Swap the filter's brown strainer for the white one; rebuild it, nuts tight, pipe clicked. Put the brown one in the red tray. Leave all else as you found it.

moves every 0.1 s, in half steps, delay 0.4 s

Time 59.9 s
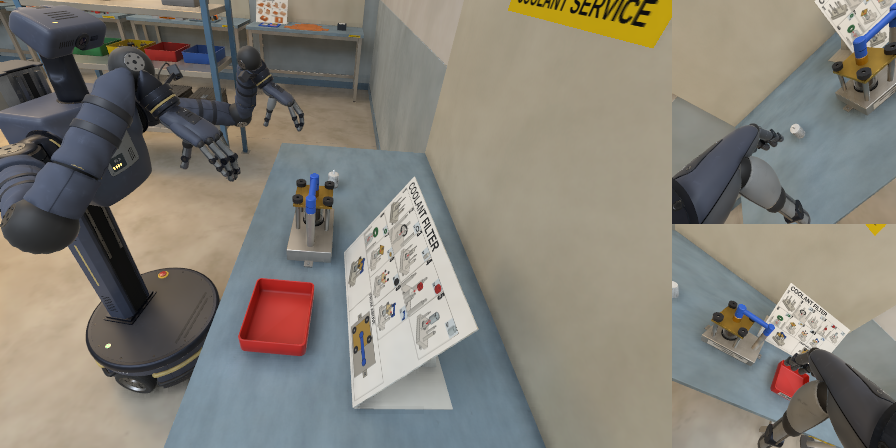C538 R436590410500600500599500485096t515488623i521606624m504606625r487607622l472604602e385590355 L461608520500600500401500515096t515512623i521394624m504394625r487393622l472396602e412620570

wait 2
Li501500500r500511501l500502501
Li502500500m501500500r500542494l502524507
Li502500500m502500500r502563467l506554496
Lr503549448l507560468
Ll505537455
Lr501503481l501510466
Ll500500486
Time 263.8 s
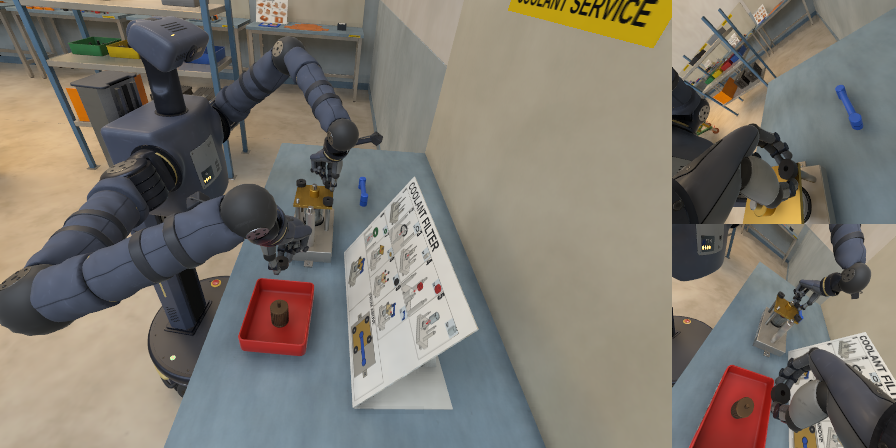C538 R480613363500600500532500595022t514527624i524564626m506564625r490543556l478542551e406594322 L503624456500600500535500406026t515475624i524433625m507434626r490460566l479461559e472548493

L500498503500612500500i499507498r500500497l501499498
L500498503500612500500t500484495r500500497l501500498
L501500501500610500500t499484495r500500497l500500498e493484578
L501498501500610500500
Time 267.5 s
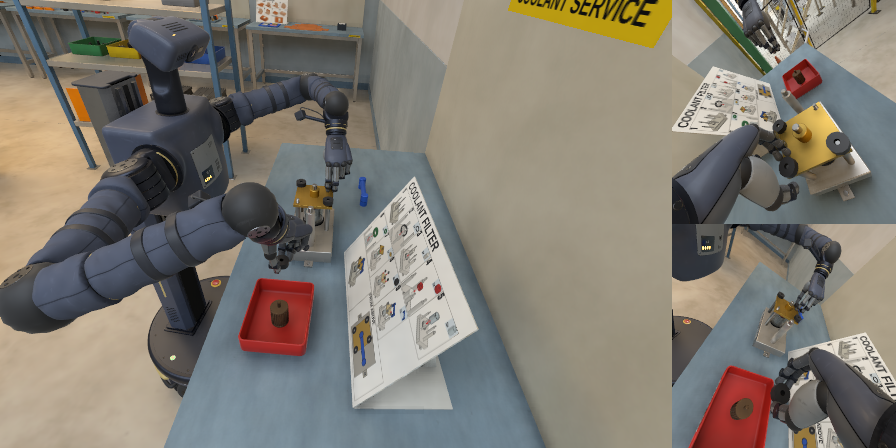C538 R480613364500600500532500595022t515527624i524564626m506564625r490543556l478542551e406594322 L504624457500600501481499598038t514479625i524427626m506426625r490459560l478460555e481583557

L499500499500400500500l501501501
L501500499500392500500e513444402
L501500499500388500500
L499500499501388501500e507462385
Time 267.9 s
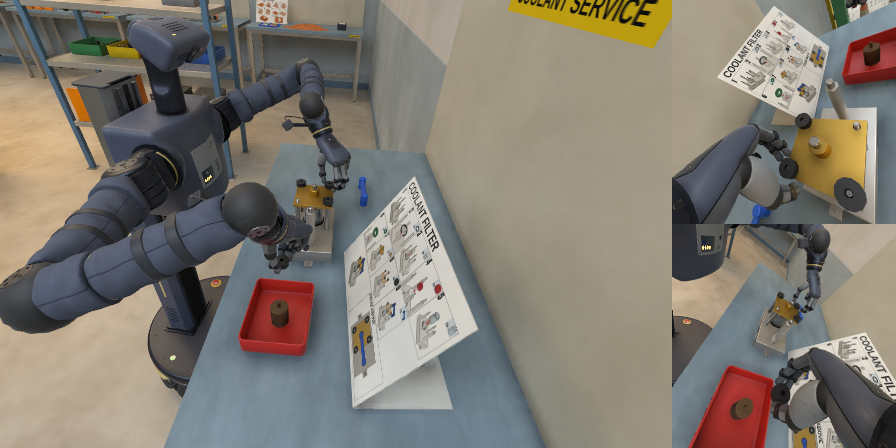C538 R480613364500600499532500595022t514527624i524564626m506564625r490543556l478542551e406594322 L504624456500600500425500566038t515480625i524427626m507426626r490460565l478460558e479572554

L497500500501388501500
L497500500501388501500
L497502500503388503500e491480404
L497502500503388503500t500494500i500505500m500505500e473464405
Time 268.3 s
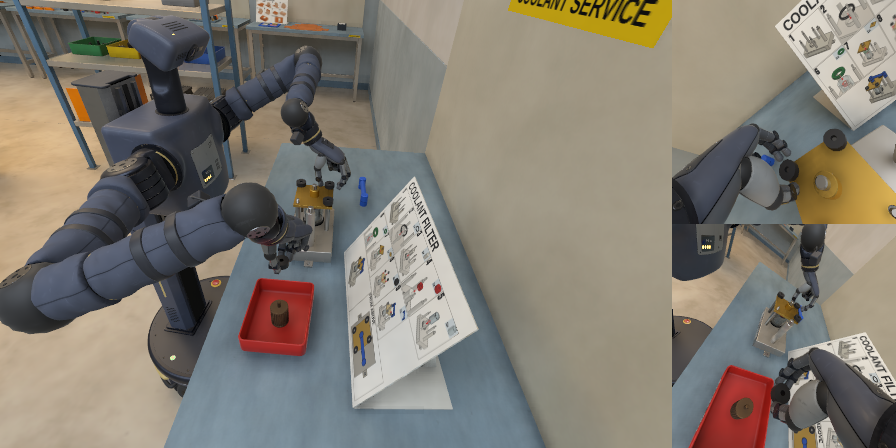C538 R480613363500600499532500595022t514527624i524564626m506564625r490543556l478542551e406594322 L504624456500600499400500493038t515480625i524427626m506427626r490460566l479461559e481560535

L499500499501388501500t500493500m500506500e470470417
L499498499500398500500t500493500i500506500m500506500e483490438
L500498500500436500500t501498500i500506500m500506500
Li500506500m500506500
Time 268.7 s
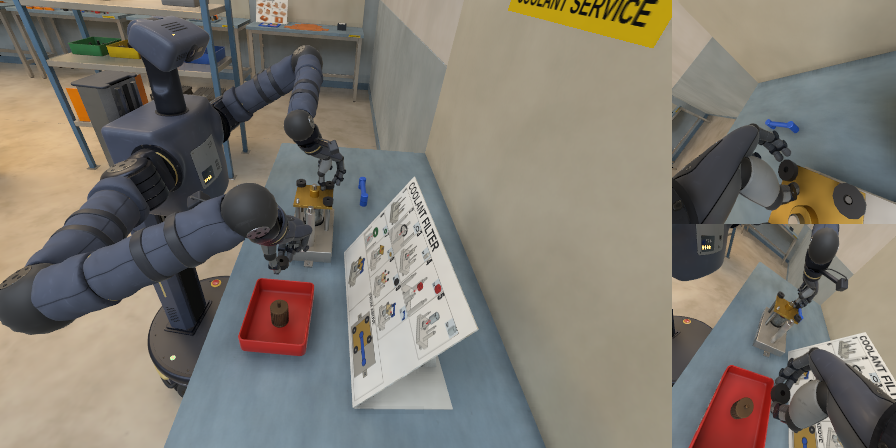C538 R480613363500600499532501595022t514527624i524564626m506564625r490543556l478542551e406594322 L504624456500600499438500421038t515480625i524427626m506427626r490460566l479461559e481556514

Lt501495499i499502500m500502499
L500500500500508500500t502487497i499502499m500503498r500500498l500500499
L501502499500546500500t502480494i499505498m499505497r500500497l500500497
L500500500500588500500t502479494i499507497m499507497l501500497e489476534
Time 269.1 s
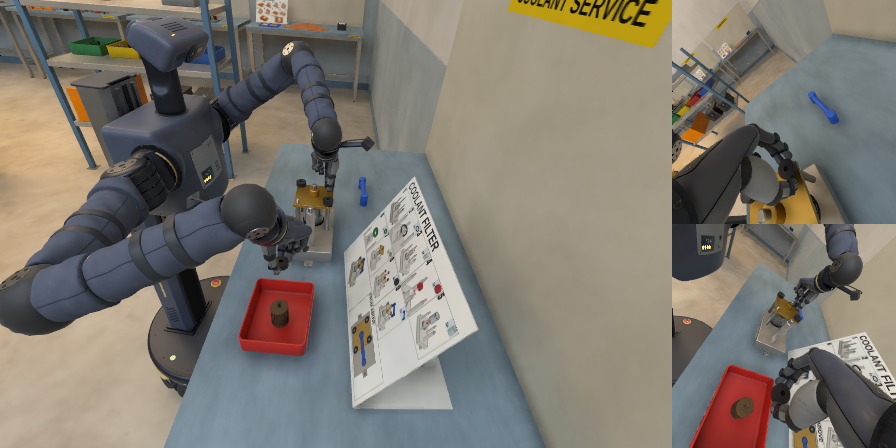C538 R480613363500600500532500595022t514527624i524564626m506564625r490543556l478542551e406594322 L503624456501600500503500400026t514474625i524434626m506433626r490460566l479461559e477552501

L500500503500608500500i499509497m500508497r500500497
L501500504500612500500t498482495r500500497l501499498
L503500503500612500500t493483495m501506498l500500498
L501500501500604500500t489483495r500500497l500500498
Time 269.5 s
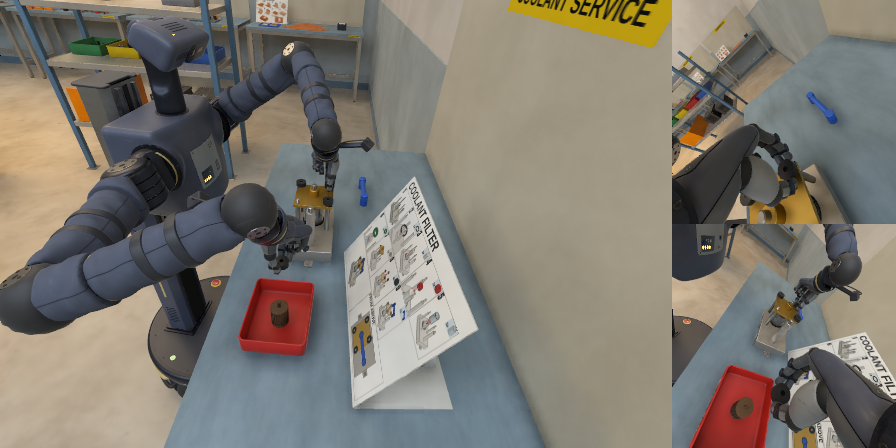C538 R480613363500600500532500595022t514527624i524564626m506564625r490543556l478542551e406594322 L504624456500600500490500400023t515472624i524435626m506435625r490460564l479461558e477552502

L497498503500564500500t486483495l500500498
L494498506500522500500i500504499m500508497r500499497l500499498
L496500507500504500500
Lt485487495l500499498
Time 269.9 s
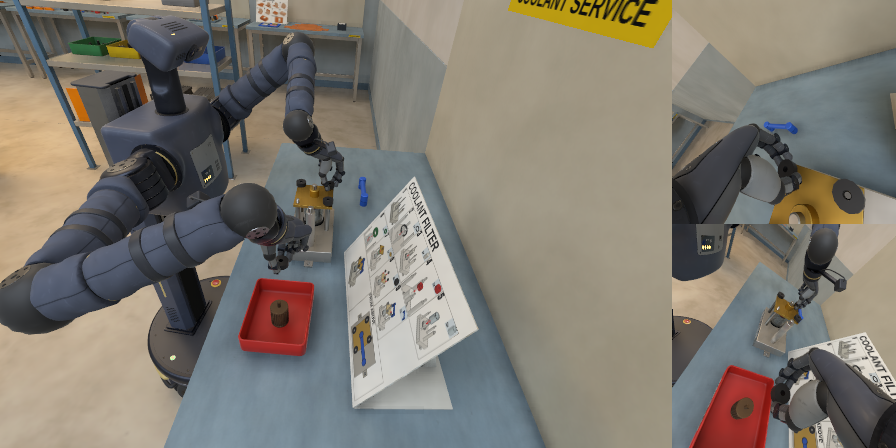C538 R481613363500600500532500595022t514527624i524564626m506564625r490543556l478542551e406594322 L504624456500600500415500448018t524470624i524437624m506436625r490460561l479461555e476549520

R499498507500498500500 Lt493491497i499503499m501507497l500499499
R499498527500492500500 Lt496497499i500501500m500502499l500500501
R499498552500486500500 Lt500501500i500499500m500499500r500500501
R501498578500478500500 Lt499502500i500498500m500498500
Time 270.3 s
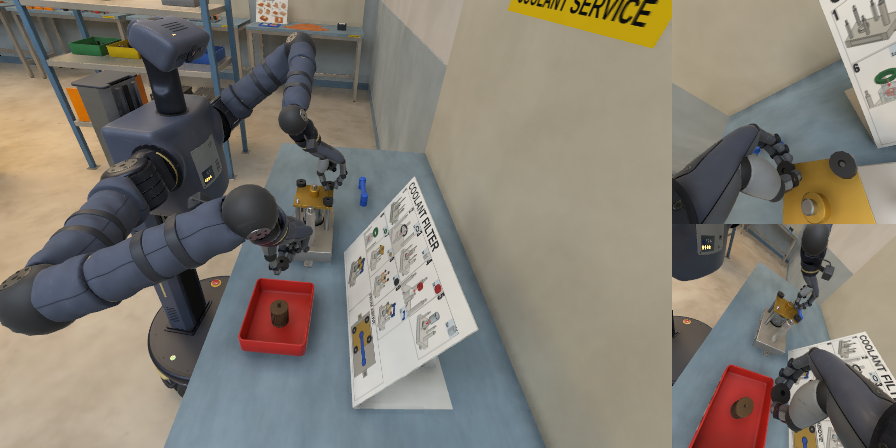C538 R481613363500600500532500595022t514527624i524564626m506564625r490543556l478542551e405594322 L504624455501600500406501465015t525467624i524439624m506435625r490459558l479460553e476549523

R501498595500472500500 L497496506t498501500i499500500m500499500
R501498603500470500500 L497478506t497502500i500499500m500498500
R501498606500470500500e566482521 L499458507499502501500t495507500i500494500m500494500r500500501l500501501
R500500605501470499500e569480527 L499454521500514500500t491508500i500493500m500495500r500500502l500500502
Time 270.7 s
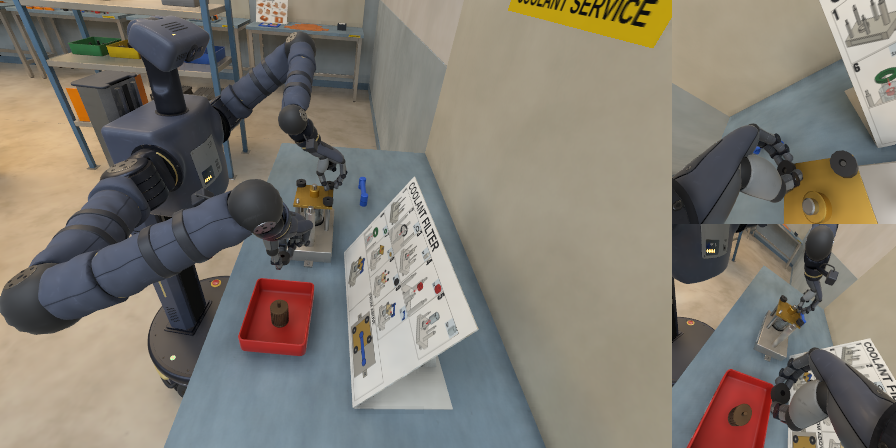C538 R481613368500600500527500596022t514527624i524564626m506564625r490543556l478542551e408594322 L504624455501600500406501465017t527468624i524438625m506435625r490459558l478459553e476549523

R500498605501470499500e571482531 L499464538500524500500t492506500i500495500m500498500l500500502
R501500606500470500500 L501478555500532500500t494502500r500500502l500500502
R503500605500470500500 L503490568500536500500r500500502
R503500605501470501500 L500496574499538501500t498500500l500500502
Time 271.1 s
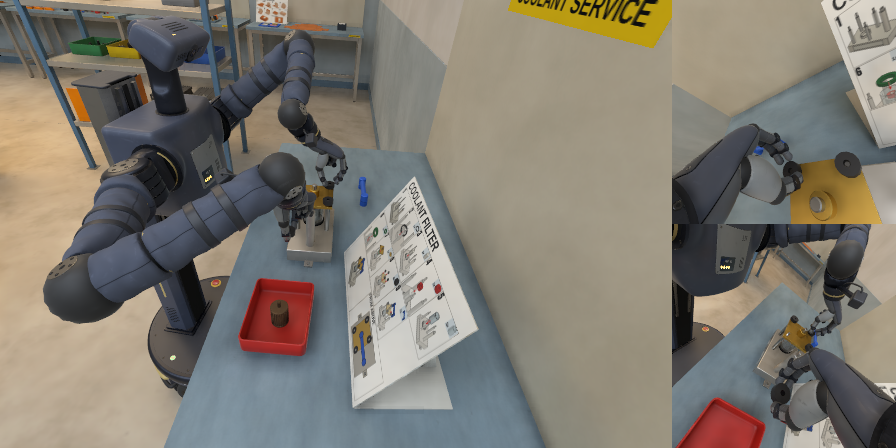C538 R481613390500600499505501600022t514527624i524564626m506564625r490543556l478542551e422591326 L503620456500600500406500466024t525472624i524434625m506431625r490459559l478460553e475548525

R501500600501472501500e576484559 L499498572499538501500m501500500r500500502
R501504589501474499500e565486557 L499498572500538500500l500500502
R500510574501478499500e554496551 L499498572501538499500r500500502
R500520548500484500500e537508534 L499498572500540500500r500500502
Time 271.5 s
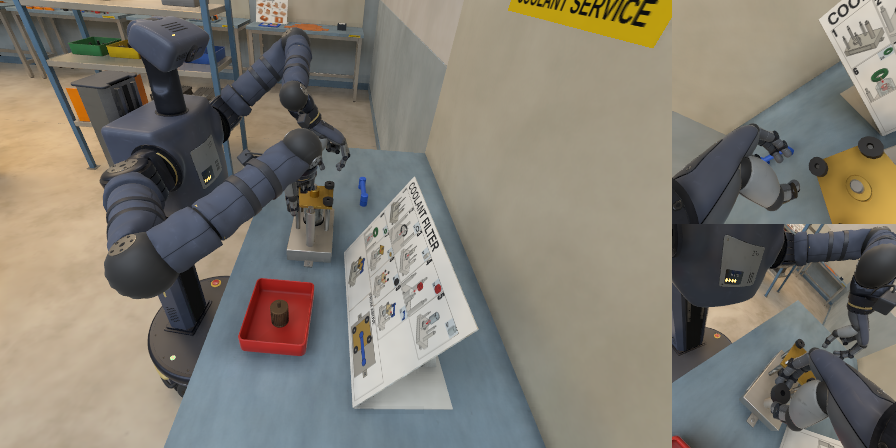C538 R481613413500600499482501598022t514527624i524564626m506564625r490543556l478542551e439587335 L504614467501600500401501488034t517477624i524429625m506429625r490459561l478460556e471550544

R500526525500488500500e520512517 L500498571500540500500r500501503l501501502
R501524510e507512504 L500498571500538500500
R499522501e500512497 L499498572501538501500
R499512499e497508494 L499498572501538501500
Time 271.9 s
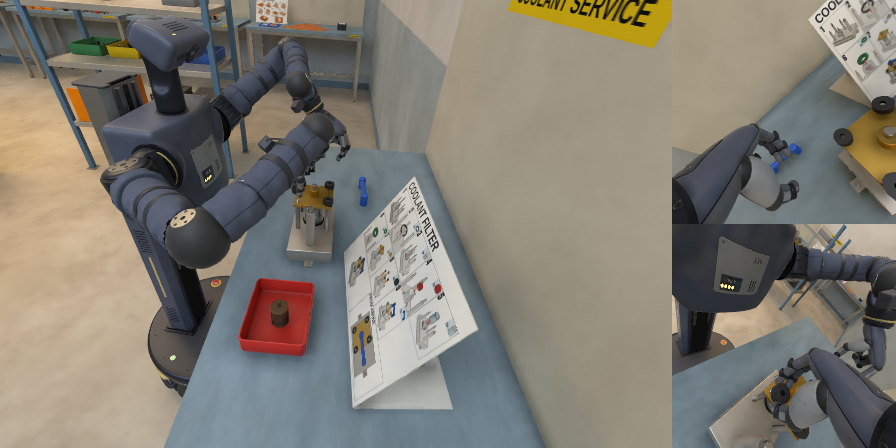C538 R482614432500600500463500593022t514527624i524564626m506564625r490543556l478542551e453585347 L504614483501600500401501517033t516477624i524429625m507429625r490459563l478460558e462561567

Re499500499 L501498572501538499500
L501498572500540500500
R500500500 L500498571500538500500
L500498557501530499500
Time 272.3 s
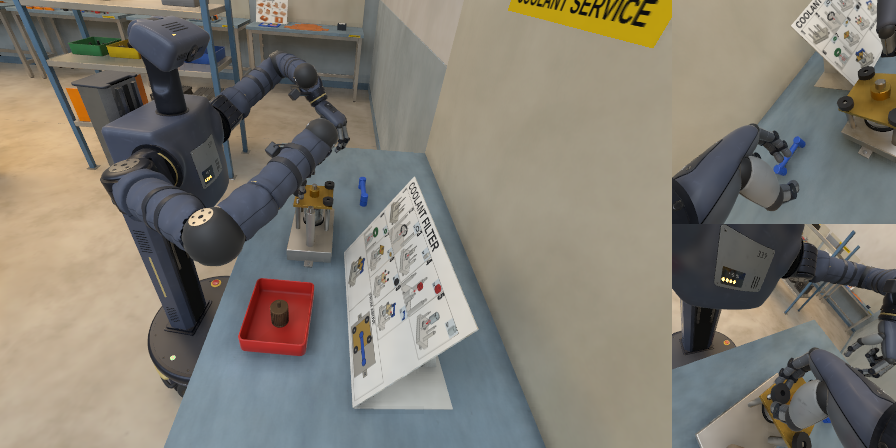C538 R482619436500600500458500591022t514527624i524564626m506564625r490543556l478542551e456587349 L503613499500600500411500545034t516477624i524429625m507429625r491460566l479461560e450576584

L500500540503522500500
L500500520501514501500
hold
L500498500500500500500
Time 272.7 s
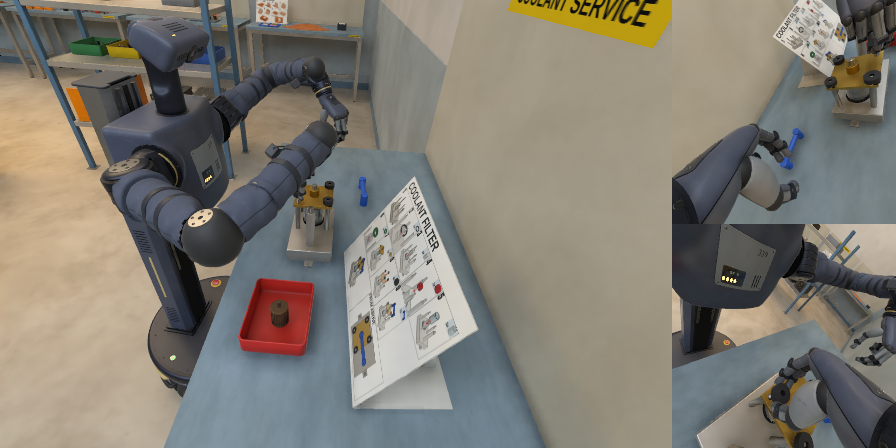C538 R482620436500600500458500591022t514527624i524564626m506564625r490543556l478542551e456587349 L504613515500600499427501568034t515477624i524429625m507429625r491460566l479461560e439588592

hold
hold
hold
R497506500
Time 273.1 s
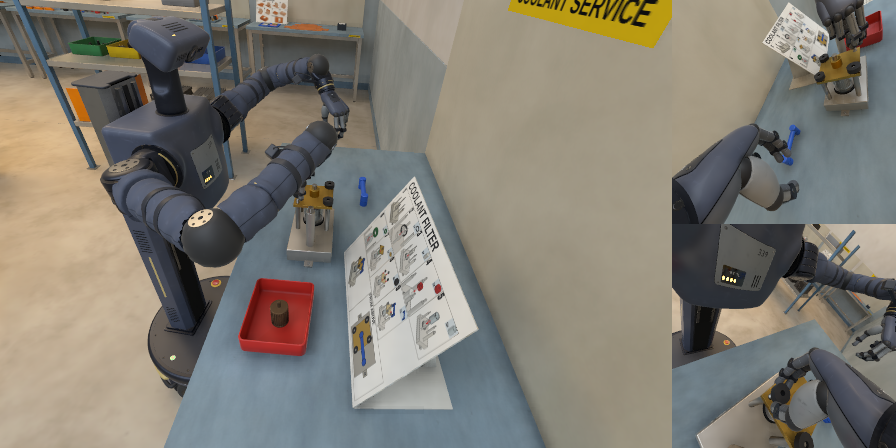C538 R482620436500600500458500591022t514527624i524564626m506564625r490543556l478542551e456587349 L504613520500600500435500576034t515478624i524429625m507429625r491460566l479461560e437591593

R497512500
R497516500
R499514499500508500500
R500508500500546500500
R500502500500586500500e448470456
